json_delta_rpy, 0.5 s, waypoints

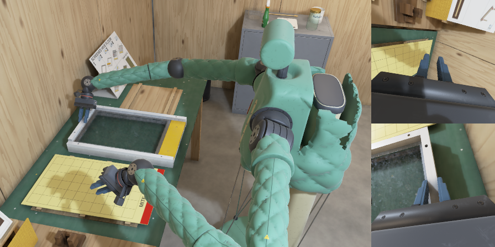R 1037 -157 73, 0 68 -74, 100 -1 0, 21. L 663 469 305, 82 0 -58, 58 0 82, 20. Base. Camera 217 1207 1244, 14 -77 -62, -98 -19 2

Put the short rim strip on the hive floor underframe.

{"right": {"position": {"x": -0.5, "y": -0.4, "z": -13.1}, "rotation": {"roll": -0.2, "pitch": 0.0, "yaw": 0.0}, "grip": 0.09}, "left": {"position": {"x": 0.0, "y": 0.1, "z": -0.1}}}
